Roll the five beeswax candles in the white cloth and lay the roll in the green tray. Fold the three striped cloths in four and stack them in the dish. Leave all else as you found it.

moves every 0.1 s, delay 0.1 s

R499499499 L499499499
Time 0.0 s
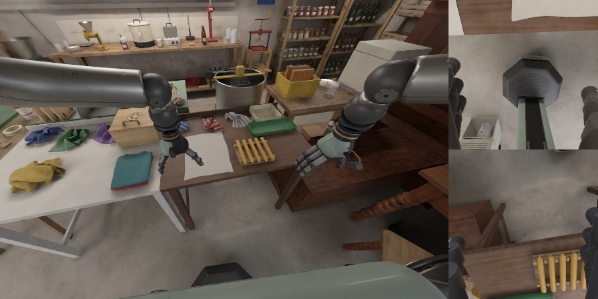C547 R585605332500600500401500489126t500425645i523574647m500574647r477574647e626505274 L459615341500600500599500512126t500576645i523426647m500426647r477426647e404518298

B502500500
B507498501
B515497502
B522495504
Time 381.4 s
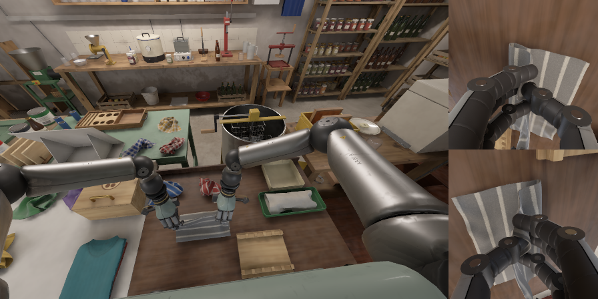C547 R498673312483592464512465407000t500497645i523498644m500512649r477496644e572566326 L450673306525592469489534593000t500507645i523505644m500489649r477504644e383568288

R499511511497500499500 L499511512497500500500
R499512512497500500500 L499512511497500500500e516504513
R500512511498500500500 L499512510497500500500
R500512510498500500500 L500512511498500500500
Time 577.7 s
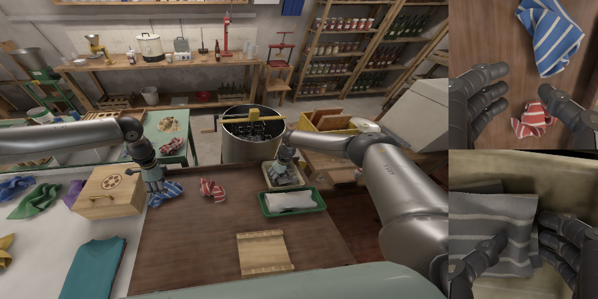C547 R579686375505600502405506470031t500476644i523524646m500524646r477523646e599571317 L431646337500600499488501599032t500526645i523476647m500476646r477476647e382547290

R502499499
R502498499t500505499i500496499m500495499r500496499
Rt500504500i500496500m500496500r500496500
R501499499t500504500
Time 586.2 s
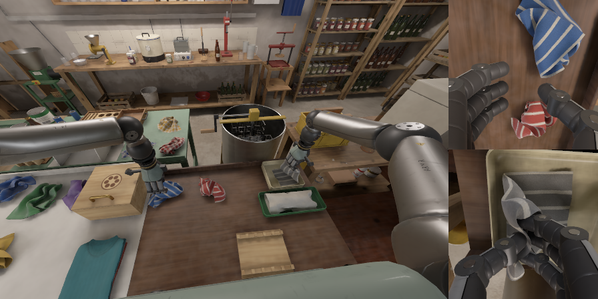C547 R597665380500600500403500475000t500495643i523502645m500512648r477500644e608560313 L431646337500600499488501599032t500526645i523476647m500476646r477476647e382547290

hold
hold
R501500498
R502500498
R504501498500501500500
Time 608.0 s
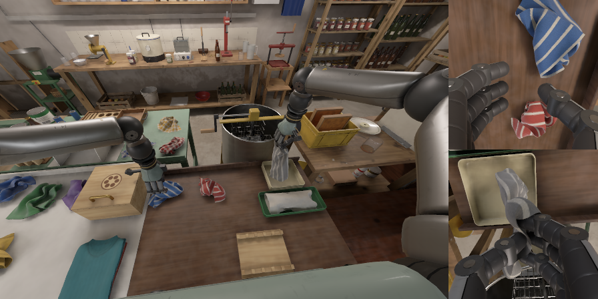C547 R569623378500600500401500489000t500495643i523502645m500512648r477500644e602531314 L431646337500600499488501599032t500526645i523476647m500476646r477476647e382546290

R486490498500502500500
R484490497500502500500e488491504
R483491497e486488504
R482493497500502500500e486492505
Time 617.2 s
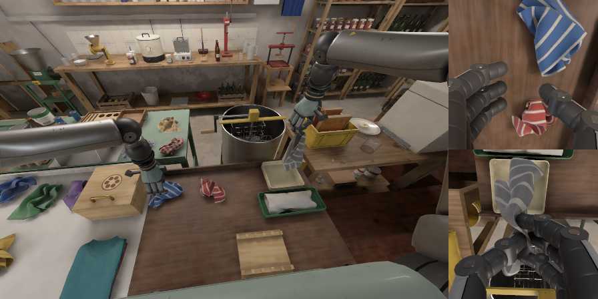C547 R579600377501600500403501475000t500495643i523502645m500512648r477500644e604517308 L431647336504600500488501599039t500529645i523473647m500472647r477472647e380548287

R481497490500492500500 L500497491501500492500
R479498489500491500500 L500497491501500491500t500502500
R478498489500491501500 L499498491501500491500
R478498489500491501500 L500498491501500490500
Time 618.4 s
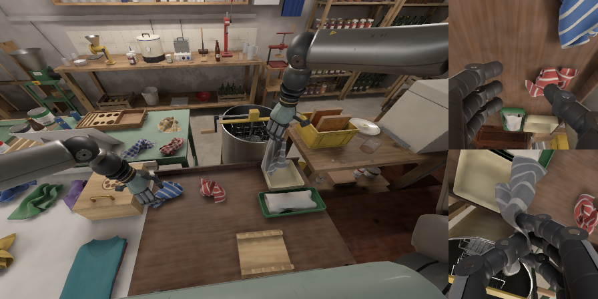C547 R551598364500600501422501438000t500495643i523502645m500512648r477500644e599512309 L432644326543590505488500599045t500532645i523470647m500470647r477470647e363554262

R480499488499491501500 L502498491501500491500
R480499487500491501500 L502498491501500491500
R481499487500492500500 L503498491501500491500
R482499486500492500500e490495502 L503498492501500492500
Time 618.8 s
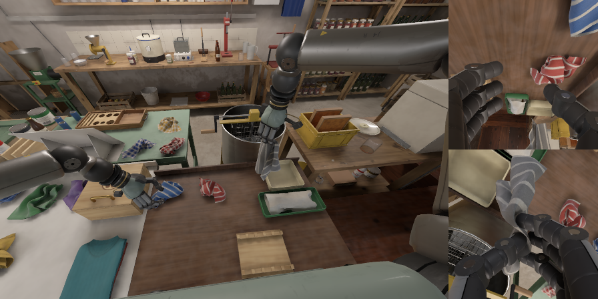C547 R542599359500600500430500428000t500495643i523502645m500512648r477500644e596511310 L433644322555583506488500599045t500532645i523470647m500470647r477470647e361556255

R482500485500492500500 L502499492501500492500
R482500484500492501500 L503499492501500492500
R483500483500493501500 L503499493501500493500
R484501483500493500500 L504499493501500494500
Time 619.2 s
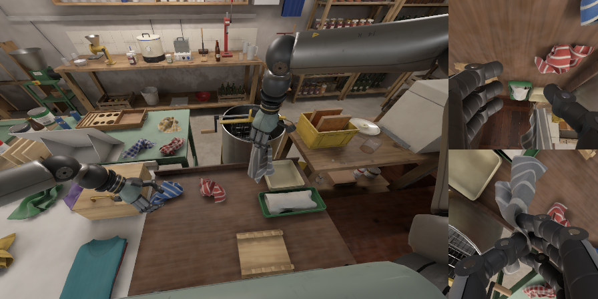C547 R534599353500600501439500420000t500495643i523502645m500512648r477500644e594510310 L435643319564576508488500599045t500532645i523470647m500470647r477470647e359557250

R484501483500492500500 L504499492501500493500
R484501483499493500500 L503498493501500493500
R484501483499493500500 L503499493501500493500
R484501483500493501500 L504499493501500493500
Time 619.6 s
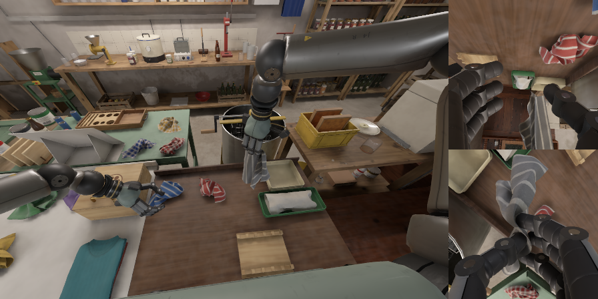C547 R527599346500600500449500414000t500495643i523502645m500512648r477500644e590509311 L436643317572569509488500599045t500532645i523470647m500470647r477470647e359558246

R484500483500493501500 L505499492500500494500
R485500483500493500500e488495502 L505499492501500494500
R485501483500493500500 L505499493501500493500
R484501482500493500500 L504499493501500493500
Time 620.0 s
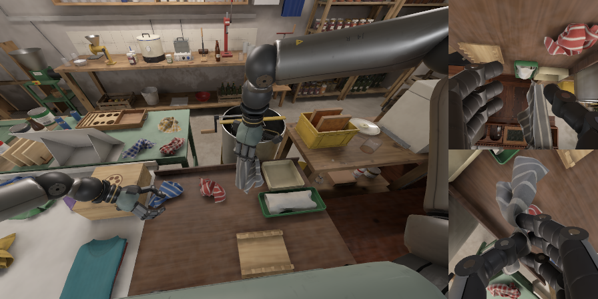C547 R519600339500600500459500409000t500495643i523502645m500512648r477500644e586508312 L438643314579561509488500599045t500532645i523470647m500470647r477470647e358559243

R484501483500493500500 L505499493501499493500
R484501483500493500500 L505499493500499493500
R485500483500493501500 L505499493500500494500
R484500482500492501500 L505499493501500494500
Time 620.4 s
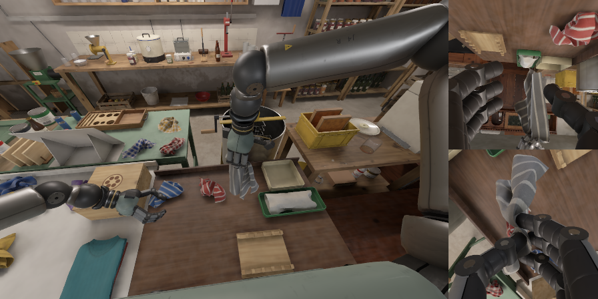C547 R512601331500600501469501405000t500495643i523502645m500512648r477500644e581507313 L440643311584553510488500599045t500532645i523470647m500470647r477470647e358560241

R485501483500493500500 L505499493501500494500
R484501483500493500500 L505500492501500493500
R484501483499493500500 L505500493501500493500
R484501483499493500500e483496501 L505499493501500493500
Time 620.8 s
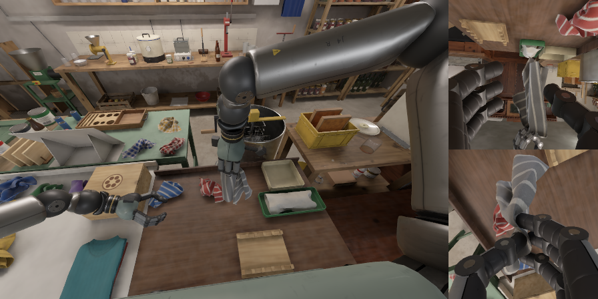C547 R504601324500600500479500402000t500495643i523502645m500512648r477500644e575506315 L441643308589544511488500599045t500532645i523470647m500470647r477470647e358562240

R485501483500493501500 L506499493501500493500
R485500483500493501500 L506500493501500494500
R487500484500494500500 L505499494501500495500
R488500487500494500500 L504499494500500495500
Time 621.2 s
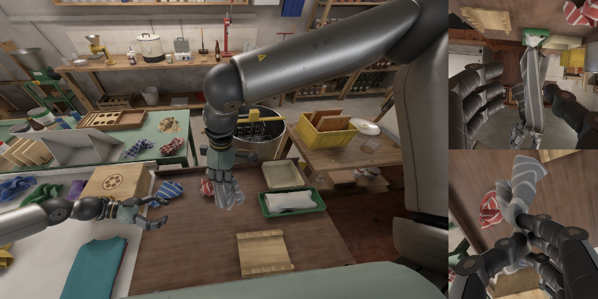C547 R497602317500600500490500401000t500495643i523502645m500512648r477500644e568505315 L444643306593535511488500599045t500532645i523470647m500470647r477470647e358563239

R491500490500496500500 L503499495500500496500
R495500493500497500500 L503499497501500497500
R498500496
L502499499
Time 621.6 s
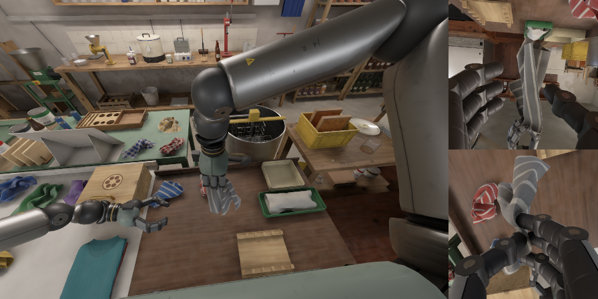C547 R494602314500600500495500400000t500495643i523502645m500512648r477500644e565505315 L444643305595531511488500599045t500532645i523470647m500470647r477470647e358564239

hold
R502499499
hold
hold
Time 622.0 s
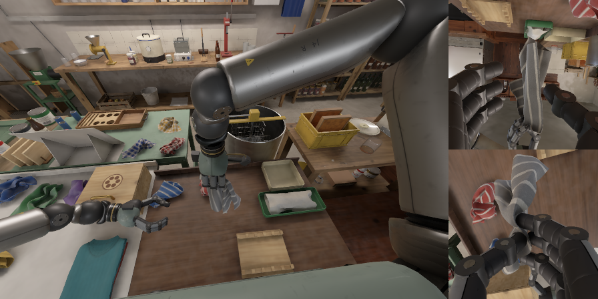C547 R494602314500600500495500400000t500495643i523502645m500512648r477500644e565505315 L444643305594531511488500599045t500532645i523470647m500470647r477470647e358564239

hold
hold
hold
hold
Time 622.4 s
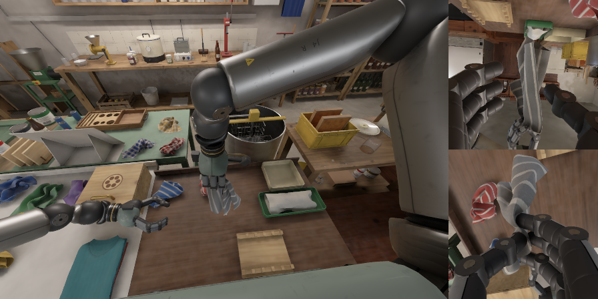C547 R494602314500600500495500400000t500495643i523502645m500512648r477500644e565505315 L444643305594531511488500599045t500532645i523470647m500470647r477470647e358564239

hold
R502499499 L502499499
hold
R502500499 L502499499
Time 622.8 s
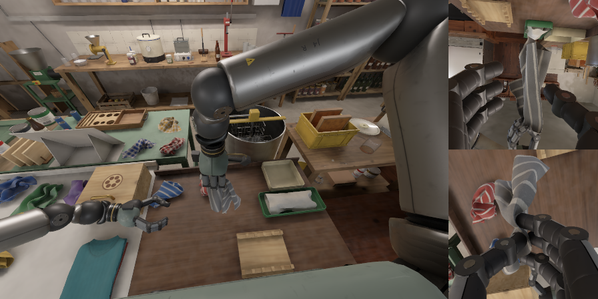C547 R494602314500600500495500400000t500495643i523502645m500512648r477500644e565505315 L445643305594531511488500599045t500532645i523470647m500470647r477470647e358564239

hold
hold
hold
hold
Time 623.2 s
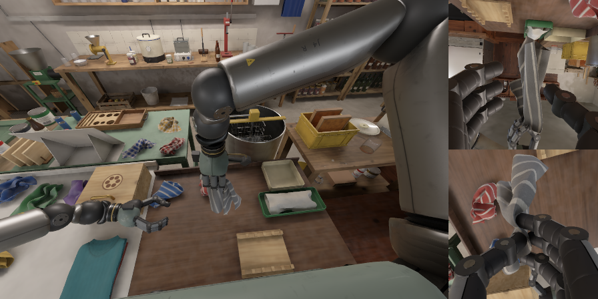C547 R494602314500600500495500400000t500495643i523502645m500512648r477500644e565505315 L445643305594531511488500599045t500532645i523470647m500470647r477470647e358564239

hold
hold
hold
hold
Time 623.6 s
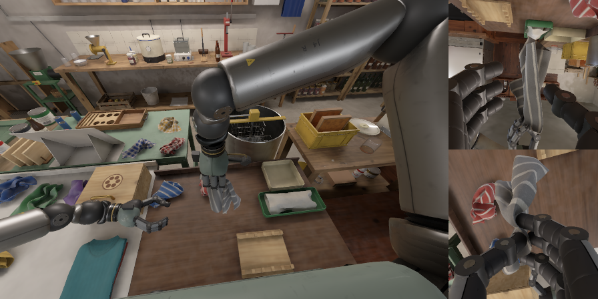C547 R494602314500600500495500400000t500495643i523502645m500512648r477500644e565505315 L445643305594531511488500599045t500532645i523470647m500470647r477470647e358564239

hold
hold
hold
L504500501500501500500t500499500i500501500m500501500r500501500
L507500503500502500500t500495500i500505500m500504500r500505500
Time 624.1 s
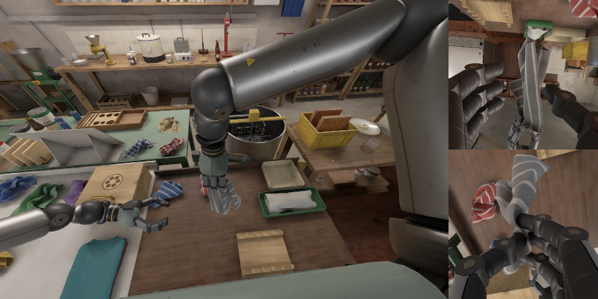C547 R494602314500600500495500400000t500495643i523502645m500512648r477500644e565505315 L445643305594531511488500599045t500532645i523470647m500470647r477470647e358565240

L510501505500504499500m500505500
R502499499 L513501506500505499500t500495500i500505500m500505500r500505500
L516502508500507499500t500498500i500501500m500501500r500501500e507505527
L517502509500508499500t500494498i500503499m500503499r500503499
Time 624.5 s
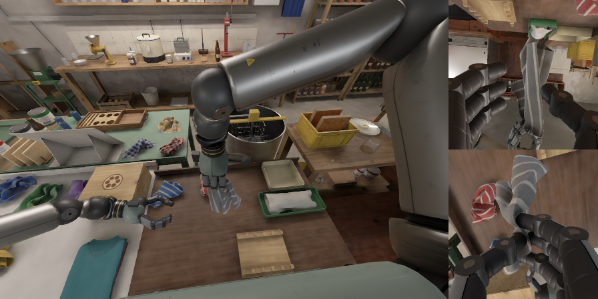C547 R495602314500600500495500400000t500495643i523502645m500512648r477500644e565505315 L449643307595529505495500600035t500528645i523475647m500474647r477475647e360567248

L518502510500508499500t500499500i500501500m500501500r500501500
L518503509499507499500t500496499i500502500m500502500r500502500
L518503509500507500500t500501501i500500501m500500501r500500501
L518502509500508499500t500499500i500501500m500501500r500501500
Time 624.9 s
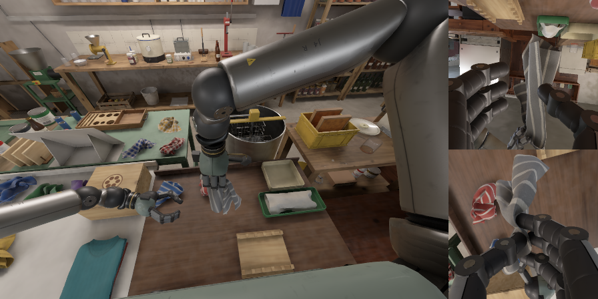C547 R495602314500600500495500400000t500495643i523502645m500512648r477500644e565505315 L457645312596528493507501600031t500525644i523476646m500476646r477476646e365570260

L518502510500508499500t500501501i500499500r500499500
L518502510500507499500i500500499r500500499
L518503509500507499500i500499500r500499500
L518503509500508499500r500500501
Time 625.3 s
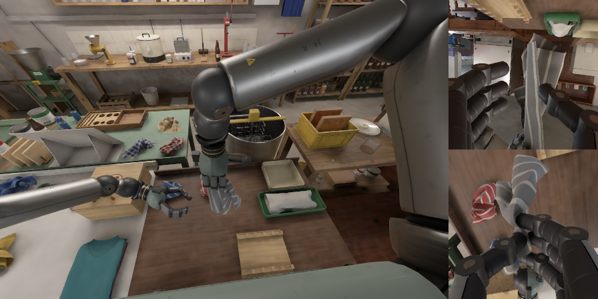C547 R495602314500600500495500400000t500495643i523502645m500512648r477500644e565505315 L464646316595526482519501598032t500525645i523476646m500476646r477476646e372573272

L518502509500508499500r500500501
L518502509500507500500
L519503507500506500500i500501500r500501499
L520503504500505499500
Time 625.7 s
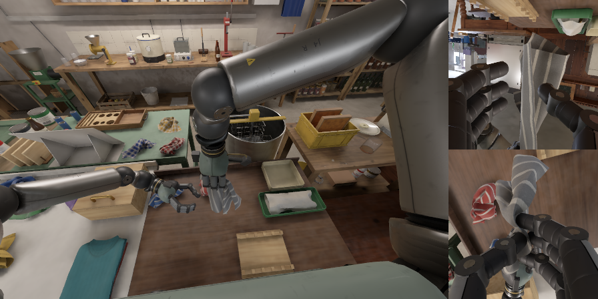C547 R494602314500600500495500400000t500495643i523502645m500512648r477500644e565505314 L471647321592525471530500595032t500526645i523475647m500476646r477476647e380575283

L519504499500504499500
L519504495
L519503493
L519503492
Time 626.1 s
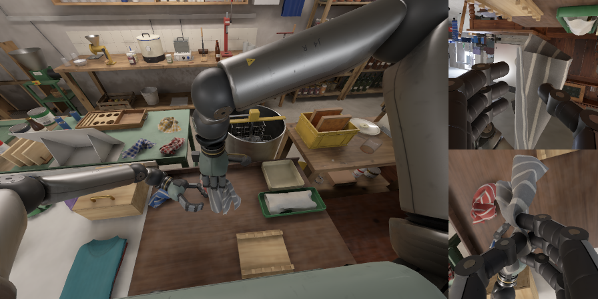C547 R494602314500600500495500400000t500495643i523502645m500512648r477500644e565505314 L479650320591524466535500594032t500526645i523476646m500476646r477477646e385578286

L517504492
L514503494
L511501496
L508501496
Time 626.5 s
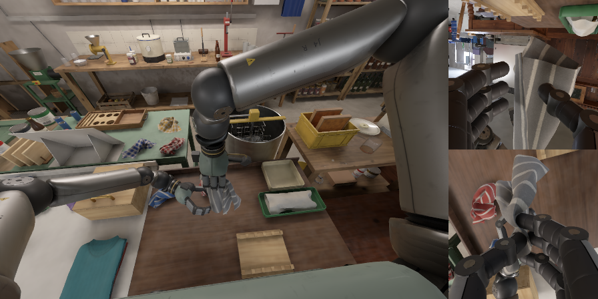C547 R494602314500600500495500400000t500495643i523502645m500512648r477500644e565505315 L486651318591524467534500594032t500526645i523476646m500476646r477477646e386580287

hold
hold
L501499499
hold
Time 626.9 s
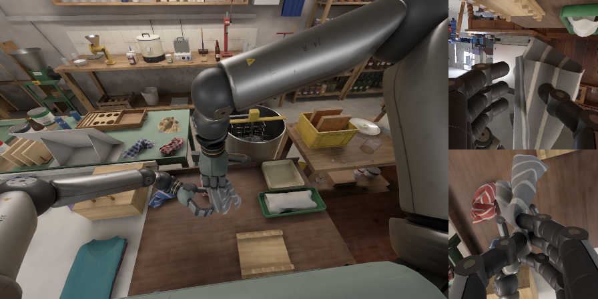C547 R494602314500600500495500400000t500495643i523502645m500512648r477500644e565505315 L488652317591524467534500594032t500526645i523476646m500476646r477477646e386581287

hold
hold
Lt500498500i500501500m500501500r500501500
Lt500494500i500505500m500504500r500504500
hold
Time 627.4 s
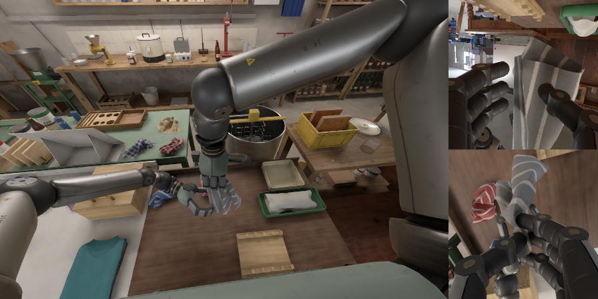C547 R494602314500600500495500400000t500495643i523502645m500512648r477500644e565505315 L488652317591524467534500594031t500525645i523477646m500477646r477477646e387581287

Lt500494500i500505500m500504500r500504500
Lt500494500i500505500m500504500r500504500
Lt500495500i500505500m500504500r500504500
Lt500495500i500505500m500504500r500504500
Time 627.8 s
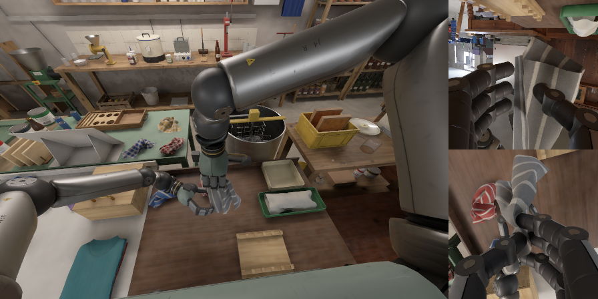C547 R494602314500600500495500400000t500495643i523502645m500512648r477500644e565505315 L488652317591524467534500594019t500518645i523483646m500481646r477482646e387581287

Lt500495500i500505500m500504500r500504500
Lt500495500i500505500m500504500r500504500
Lt500495500i500505500m500504500r500504500
Lt500495500i500505500m500504500r500504500
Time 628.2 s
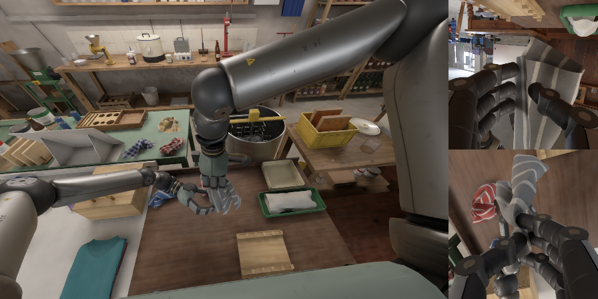C547 R494602314500600500495500400000t500495643i523502645m500512648r477500644e565505315 L488652317591524467534500594010t500513645i523488647m500486646r477486646e387581287

Lt500495500i500505500m500504500r500504500
Lt500495500i500505500m500505500r500504500
Lt500495500i500505500m500505500r500504500
Lt500495500i500505500m500505500r500504500
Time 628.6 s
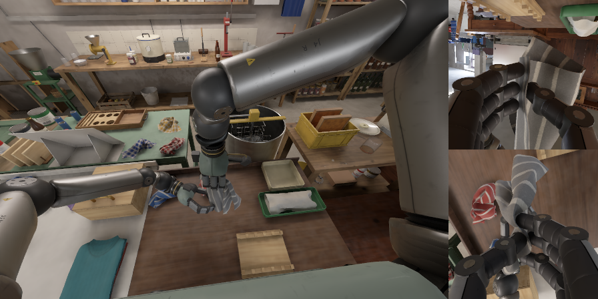C547 R494602314500600500495500400000t500495643i523502645m500512648r477500644e565505315 L488652317591524467534500594001t500508645i523494647m500490647r477490646e387581287

Lt500494500i500505500m500506500r500504501
Lt500494499i500504500m500507499r500504500
Lt500497499i500503500m500503499r500505500
Lt500497498r500506500
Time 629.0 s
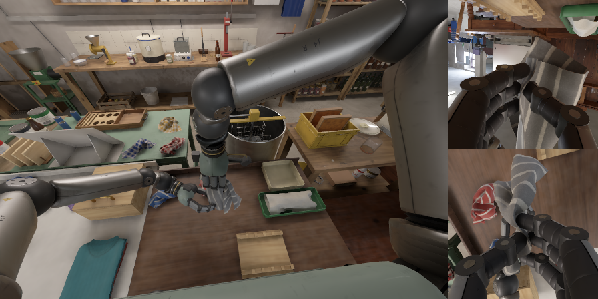C547 R494602314500600500495500400000t500495643i523502645m500512648r477500644e565505315 L488652317591524467534500594000t500508647i523499647m500490648r477495647e387581287

Lt500491496i500502499m500507497r500502499
Lt500487494i500504498m500509497r500502498
Lt500484493i500505497m500511496r500503497
hold
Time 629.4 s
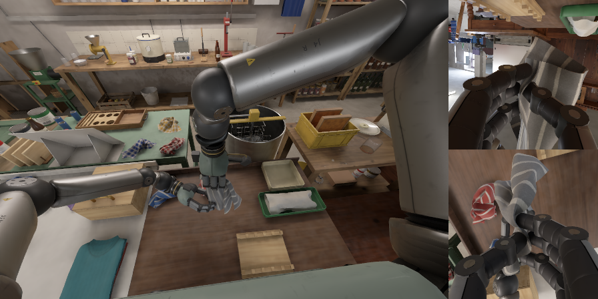C547 R494602314500600500495500400000t500495643i523502645m500512648r477500644e565505315 L488652317591524467534500594000t500506646i523501646m500490648r477498646e387581287

hold
hold
hold
hold
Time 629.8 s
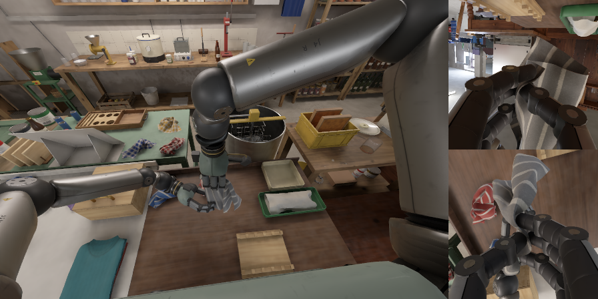C547 R494602314500600500495500400000t500495643i523502645m500512648r477500644e565505315 L488652317591524467534500594000t500504646i523504644m500488649r477500644e387581287

hold
hold
hold
hold
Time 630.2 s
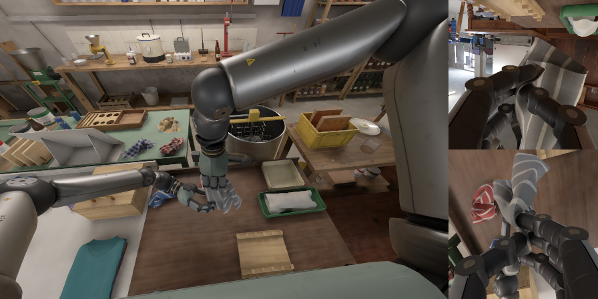C547 R494602314500600500495500400000t500495643i523502645m500512648r477500644e565505315 L488652317591524467534500594000t500504646i523504644m500488649r477500644e387581287

R501500499500500501500 L499498499501499502500
L496495499501498503500
R502500498500499502500 L492493498502497505500
R502501498500499503500 L489491497503496506500
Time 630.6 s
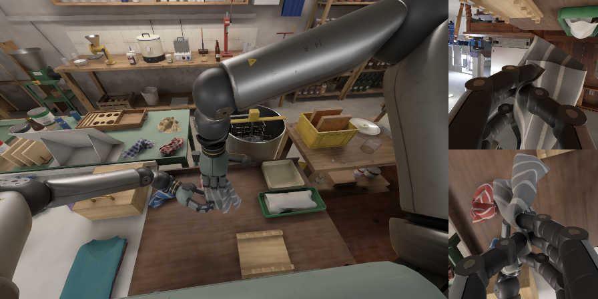C547 R495602314498600500495500400000t500495643i523502645m500512648r477500644e566505315 L486650317591528470532500595000t500504646i523504644m500488649r477500644e383578285

R503502499500499504500 L487488496503495508500
R503502499500498504500 L486487496503495509500
R503502499500498504500 L486487497503495509500
R503502499500499504500 L486487497503495509500e485479487
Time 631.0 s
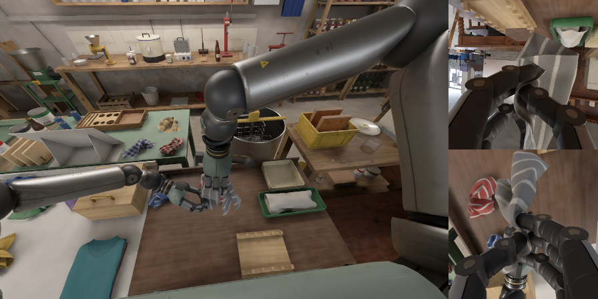C547 R495604314493600500498499400000t500495643i523502645m500512648r477500644e571507316 L479645316589541479524499597000t500504646i523504644m500488649r477501644e375570278

R503503499500499504500 L487487496503495509500
R503504499500499504500 L487486497503495510500
R504504499500498504500 L488485497502495510500
R504505499500498505500 L488483497502494510500
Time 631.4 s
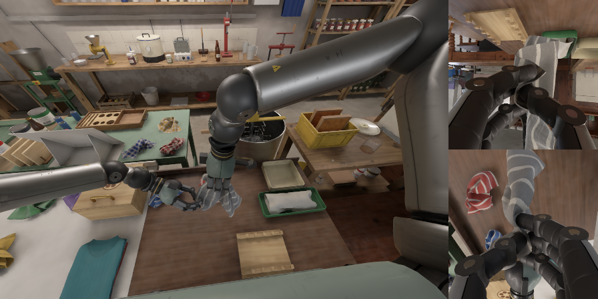C547 R496605314487599499500499400000t500495643i523502645m500512648r477500644e576510316 L473640315583554487516498599000t500503646i523504644m500487649r477501644e369562272

R504506500500498505500 L490483496501495511500
R504506499499498505500 L491483496500495511500
R505506499499498505500 L492483497500495511500
R505506500500498506500 L492482497501495511500
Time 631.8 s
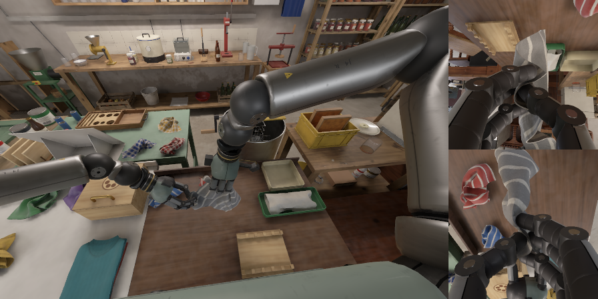C547 R497608315479598498503498400000t500495643i523502645m500512648r477500644e583514317 L468633314574567495507499600000t500503645i523504644m500487649r477501644e365555266

R504506499500498505500t500507497 L492482496500495511500
R503506499500499505500 L492482496500495511500
R503506499500499505500 L493481497500496511500
R504507499500498505500 L494481497499496512500
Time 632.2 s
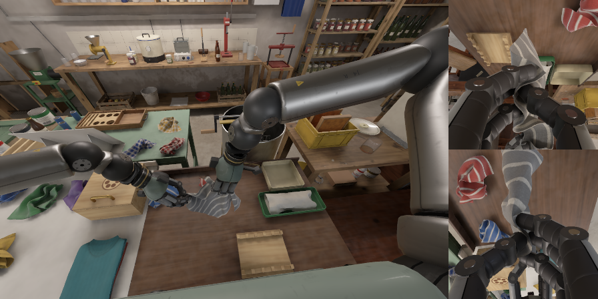C547 R498611315472596497505498400000t500495643i523502645m500512648r477500644e590519317 L464625313562579500500500600000t500503645i523504644m500487649r477501644e364549264

R504511500500498507500i500499499 L496482497499496512500
R505515500500498509500e522519497 L498481498500497513500e509478514
R505517500500498510500 L499481498500497513500e513475517
R505516500500499510500 L500480498499497513500
